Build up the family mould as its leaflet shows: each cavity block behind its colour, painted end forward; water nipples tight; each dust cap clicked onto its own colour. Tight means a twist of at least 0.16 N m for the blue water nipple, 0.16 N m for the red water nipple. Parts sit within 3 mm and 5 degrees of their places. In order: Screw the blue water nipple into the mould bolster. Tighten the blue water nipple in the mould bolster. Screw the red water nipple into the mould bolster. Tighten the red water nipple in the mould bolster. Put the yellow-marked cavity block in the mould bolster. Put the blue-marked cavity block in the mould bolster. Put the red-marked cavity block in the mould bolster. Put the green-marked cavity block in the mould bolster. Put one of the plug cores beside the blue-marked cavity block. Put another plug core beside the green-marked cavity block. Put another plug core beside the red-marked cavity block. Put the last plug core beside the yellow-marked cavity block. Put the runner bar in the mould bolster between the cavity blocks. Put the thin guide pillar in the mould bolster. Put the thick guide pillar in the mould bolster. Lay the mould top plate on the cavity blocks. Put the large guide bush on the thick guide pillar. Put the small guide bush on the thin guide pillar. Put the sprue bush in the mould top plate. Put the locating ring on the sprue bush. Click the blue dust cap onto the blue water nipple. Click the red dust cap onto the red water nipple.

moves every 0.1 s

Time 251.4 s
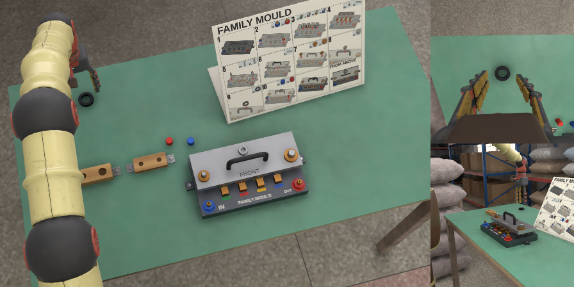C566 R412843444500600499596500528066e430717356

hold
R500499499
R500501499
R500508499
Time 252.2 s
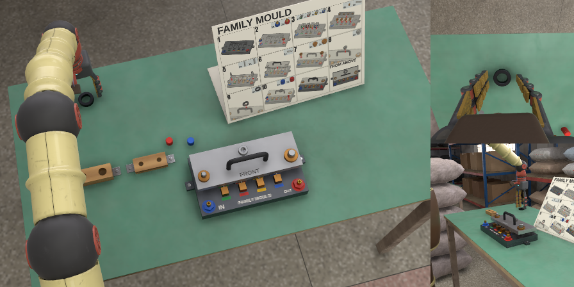C566 R412851444500600500596500527066e430723358

hold
hold
R500497498500500500468
hold
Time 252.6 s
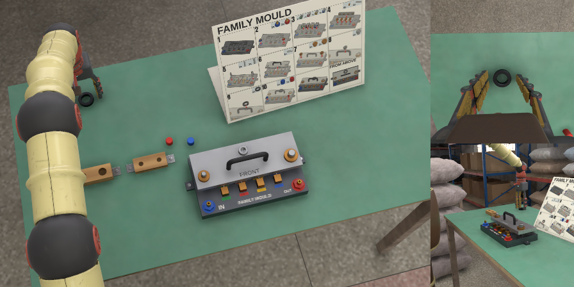C566 R412852444500600500596500527066e430723358

hold
hold
hold
hold
hold
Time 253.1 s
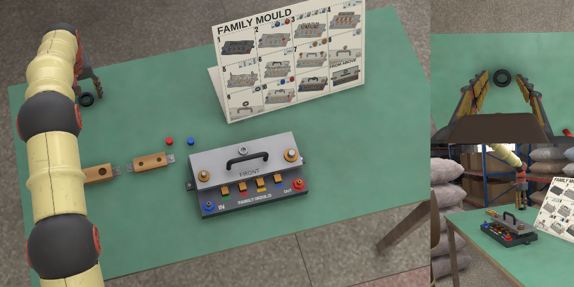C566 R412852444500600500596500527065e430723358

hold
hold
hold
hold
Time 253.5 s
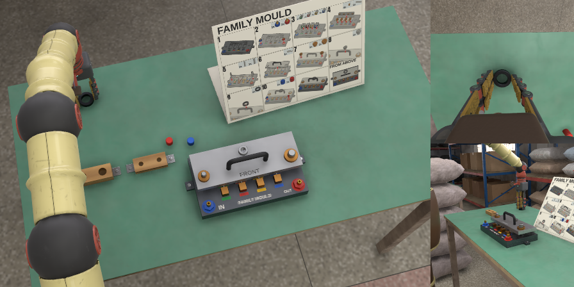C566 R412852444500600500596500527042e430723358

hold
hold
hold
hold
R500498499501500500490
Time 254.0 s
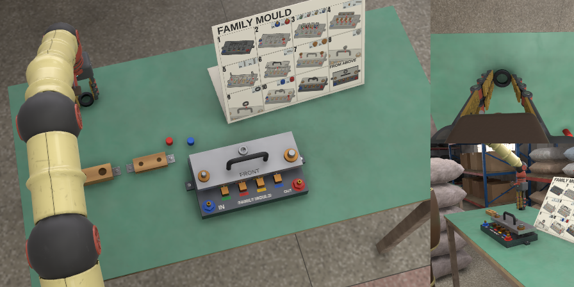C566 R412852444500600500596500527041e430723358

hold
R500498498500500500500
hold
hold
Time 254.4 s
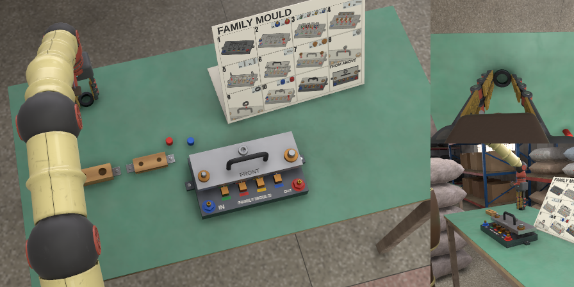C566 R412852444500600500596500527041e430723358

hold
hold
R500486498
R502472498
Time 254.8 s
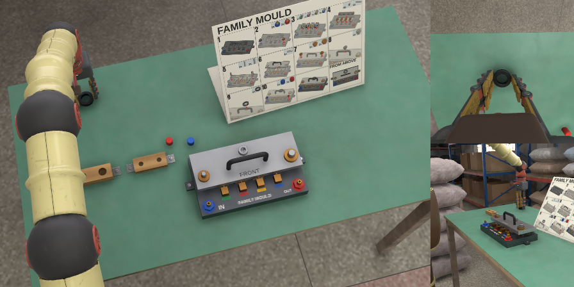C566 R412849444500600500596500527041e430722357

R511456495
R522449488
R537453483
R549464479500501500500
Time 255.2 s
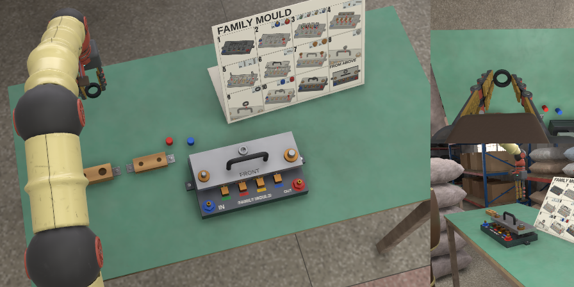C566 R421832440500600501596500527041e436705351

R557479476
R559488475
R560495473
R560497474
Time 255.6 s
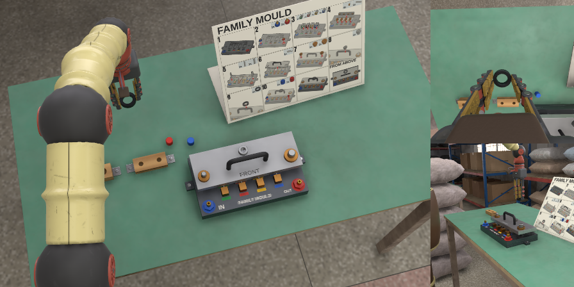C566 R446826429499600501596501527041e449693344

R560498473500501499500
R561498474
R561498473
R560498474
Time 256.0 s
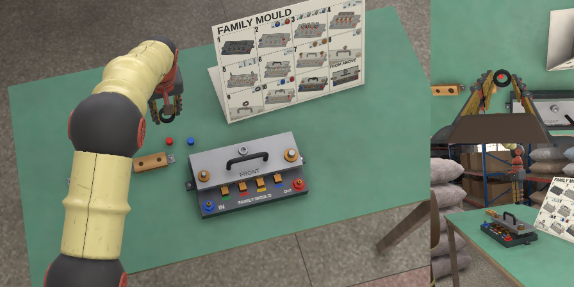C566 R475826416499600502597501526041e463688338

R560498474500501499500
R560498473
R560498473
R560498474
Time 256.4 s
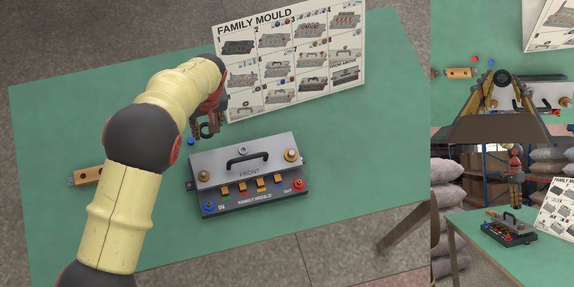C566 R498826406499600502597500525041e476685332

R558500475500501499500
R553503477
R538509483
R521513490
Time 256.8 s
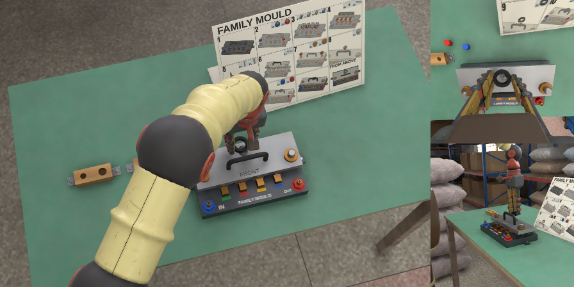C566 R521829396499600502597501524041e487686328

R507509496500500499500
R501502499
hold
hold
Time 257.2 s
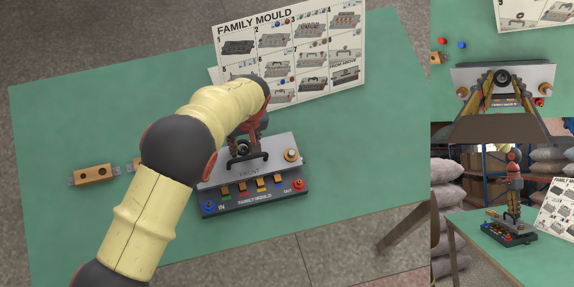C566 R522831396500600502597500524041e488688328

R502498499
R502499499
R501502499499500500500
R500505499
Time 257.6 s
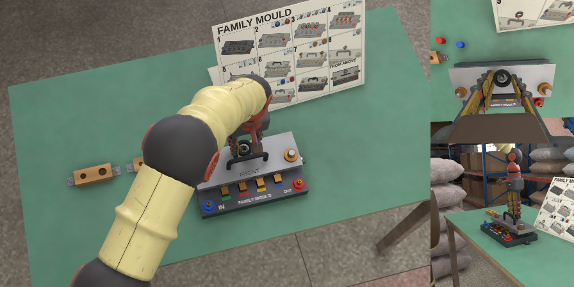C566 R523832396500600501597500524041e489688329

R500508499
R500509498
R500505498
hold
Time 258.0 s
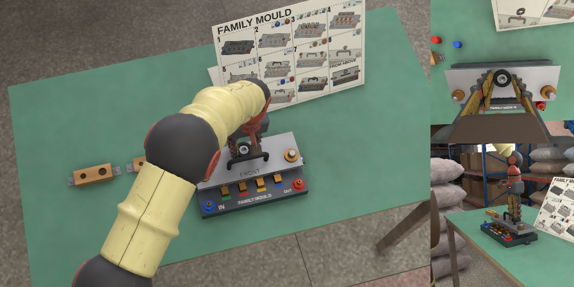C566 R523836396500600501597500524041e490691330

hold
R500499499500500500513
hold
Re502499504
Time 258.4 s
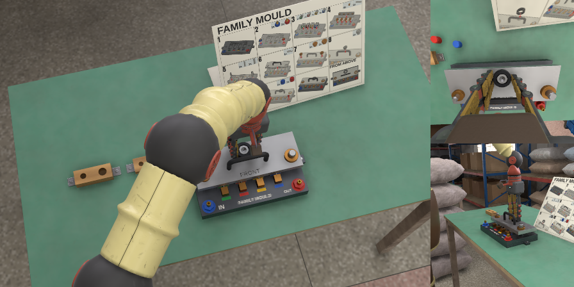C566 R523836396500600501597500524045e490691331

hold
hold
hold
hold
hold
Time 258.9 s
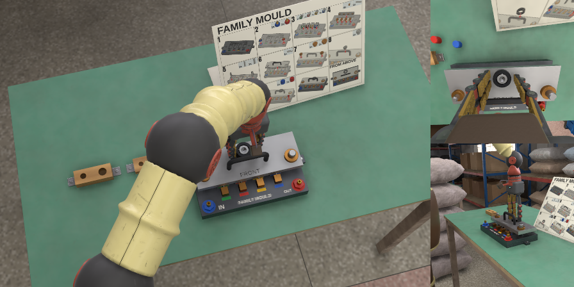C566 R523836396500600501597500524054e490690331

R496487500500499500487
R490478502500496500500
R473480509500489500500
R456490515500482500500
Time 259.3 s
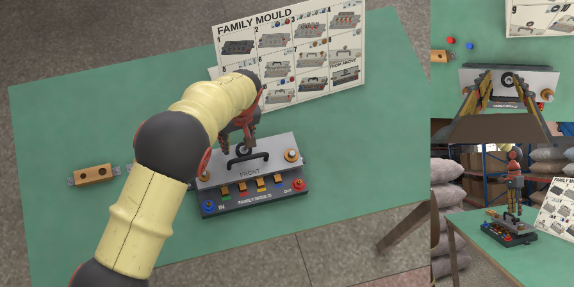C566 R515830399500600501594500535047e486687330

R447499519500478500500
R446505519500477500500
R450514517500479500500
R457522515500482500500
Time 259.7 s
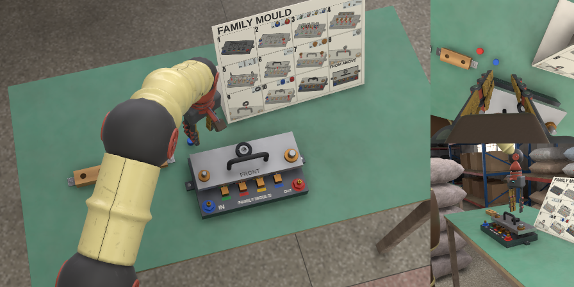C566 R493834408501600500577500563042e474689336

R472525509500488501500
R487523503500495501500
R497512500501499501500
R500502499
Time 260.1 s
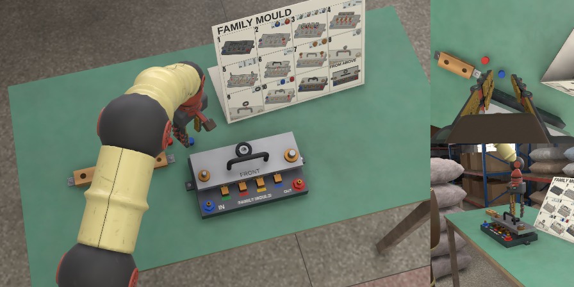C566 R487842410500600500572500569042e471695341

R500498498501500500500
hold
hold
R500508499
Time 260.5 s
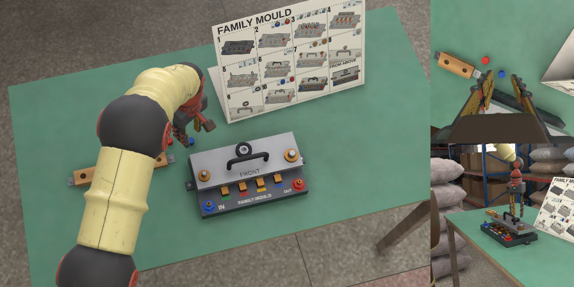C566 R487843410500600500572500569042e471695341

R500518498
R499522497
R499518499
R500510499
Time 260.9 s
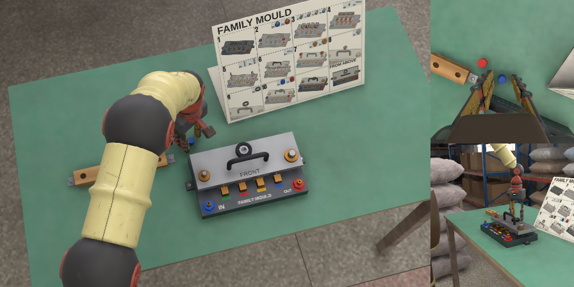C566 R487852410500600500572500569042e472701344

hold
hold
R499497498500500500468
hold
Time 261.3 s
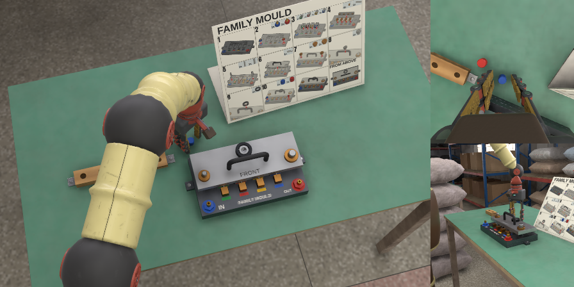C566 R487852410500600500572500569042e472702345

R500498499
hold
hold
hold
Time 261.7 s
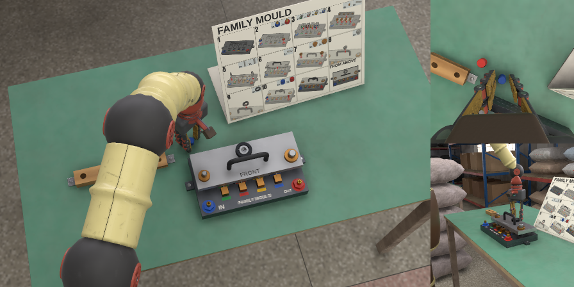C566 R487852410500600500572500569027e472702345

hold
hold
hold
hold
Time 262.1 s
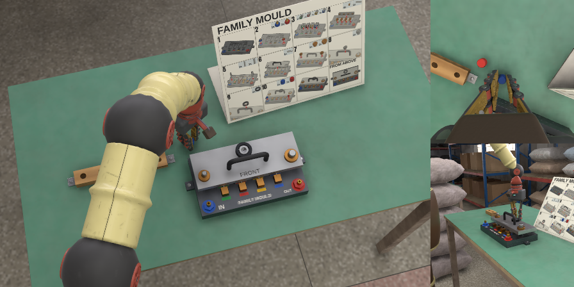C566 R487852410500600500572500569017e472702345

hold
hold
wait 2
R500488499
R500475497
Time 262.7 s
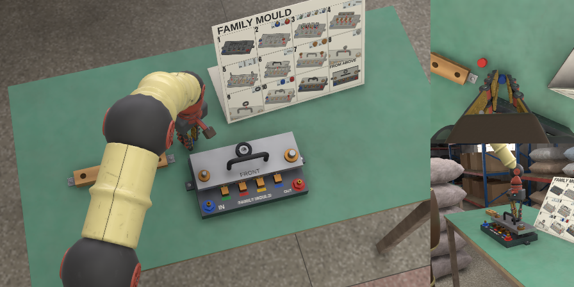C566 R487851410500600500572500569017e472701344

R502460491501502500500
R504452482500503500500
R508453470500506500500
R511462459499508500500
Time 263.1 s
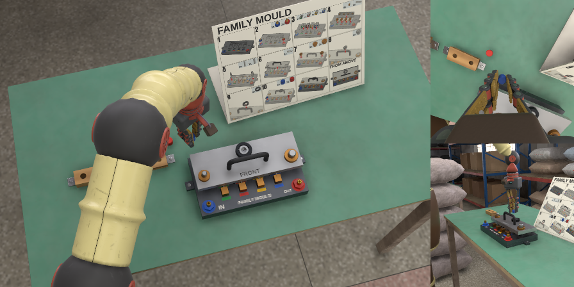C566 R489833403500600501575499566017e471686333

R514474450499510501500
R515484446499511501500
R516494443498512500500
R516501443498512500500
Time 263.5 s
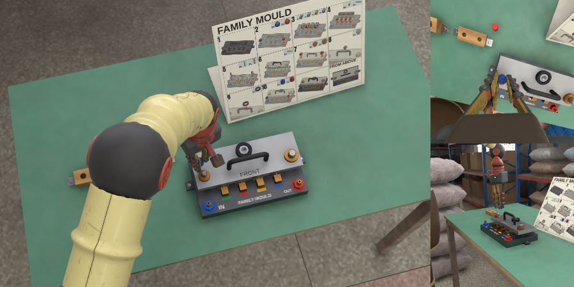C566 R495825381500600501585500553017e474674318

R514510447499511500500
R512517455499509500500
R507521470499506499500e510506504
R503519485499503499500
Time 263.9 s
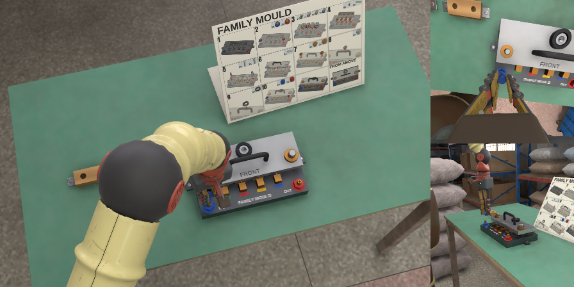C566 R500832362499600501591500541017e478673313

R501511495
hold
hold
hold
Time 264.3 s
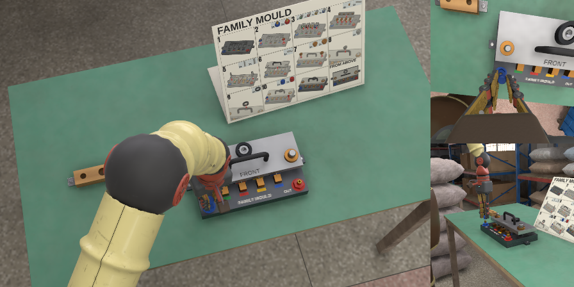C566 R500835361500600500592500540017e479675315

hold
hold
hold
R499499499
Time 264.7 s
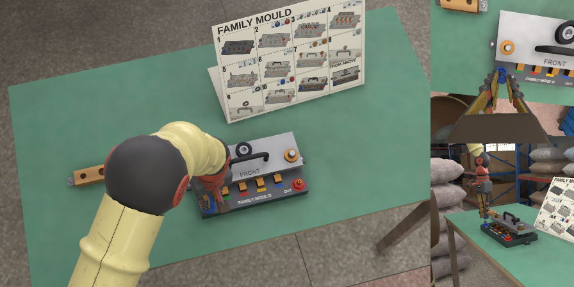C566 R500835361500600500592500540017e479675315

R499499499
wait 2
R499499498
R498500498
R498503498
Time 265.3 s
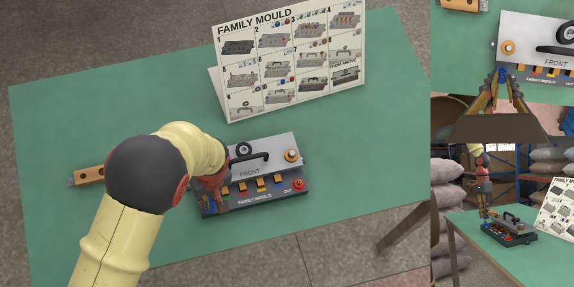C566 R500836361500600500592500540017e479675315

R499507498
R500509499
R500510499
R500511498
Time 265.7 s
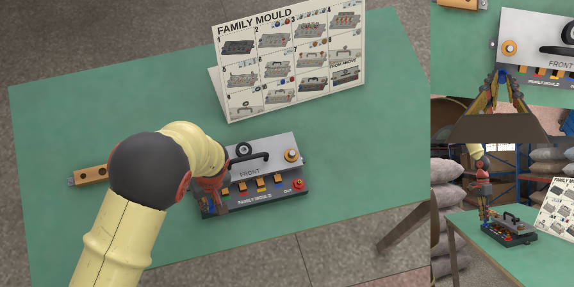C566 R500839361500600500592500540017e480678317

R500510498
R500505498
R500505498
hold
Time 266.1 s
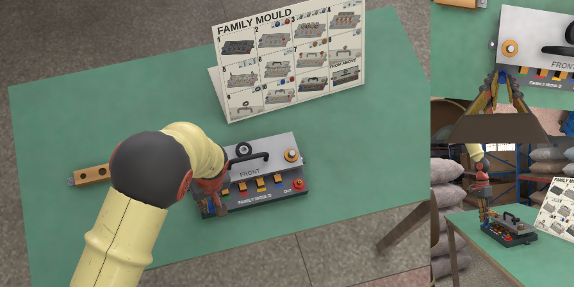C566 R500842361500600500592500540017e480679319

hold
R500501498
R500498498
R500497498
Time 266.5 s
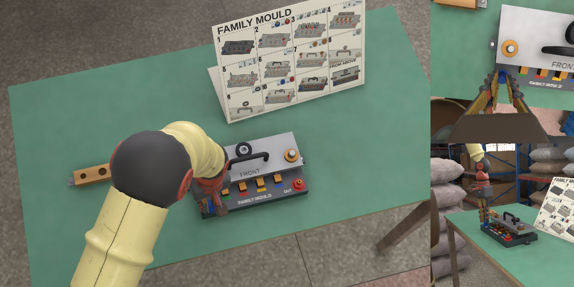C566 R500842361500600500592500540017e480679318

hold
hold
R500497498500500500513
hold
hold
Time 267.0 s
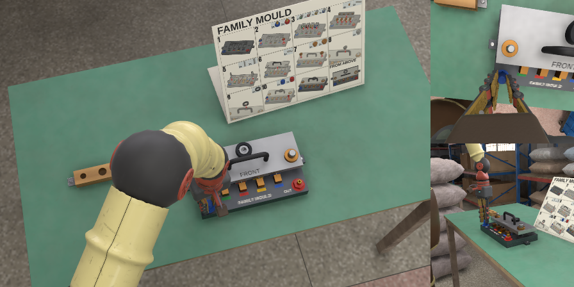C566 R500842361500600500591500540017e480679318

hold
hold
hold
hold
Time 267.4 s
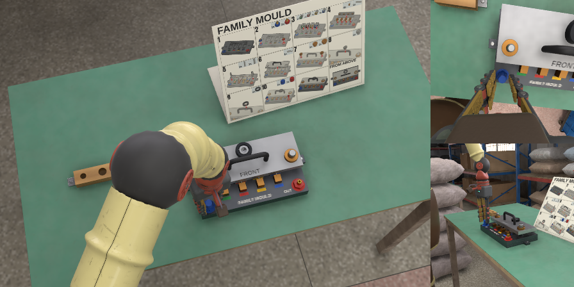C566 R500841361500600500592500540030e480678318

hold
hold
R500488499500500500511
R499476501
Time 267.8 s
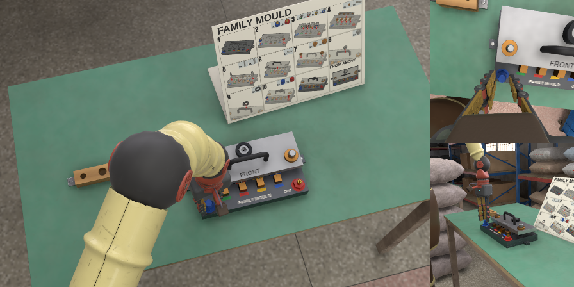C566 R500838361500600500592500540030e480677317

R492468513500502500500
R483468527500503500500
R476477541500504500500
R472488548500505500500
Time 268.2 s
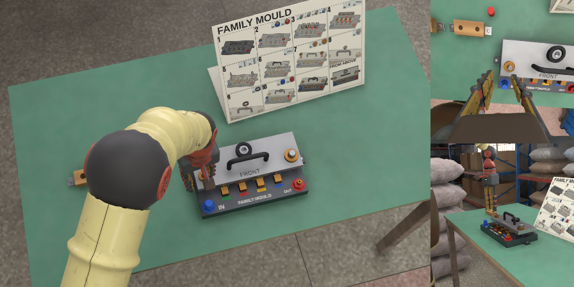C566 R492827375500600500593500536041e473672316

R470497551500505500500
R470500551500505501500
R471505550501505501500
R472511548501505501500
